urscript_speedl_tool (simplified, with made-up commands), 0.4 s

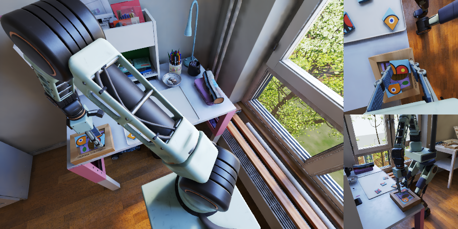R -351 650 315, 5 100 -8, 42 -9 -90, 57. Base. Head -22 55. Camera 728, 0 82 57, 100 0 0

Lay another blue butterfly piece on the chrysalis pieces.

speedl(in_tool([-0.011, 0.002, 0.000, -0.02, 0.00, 0.03]), a=5)
rq_move(155)
set_base([0.000, 0.000, 0.000])
set_head([0.00, 0.00])
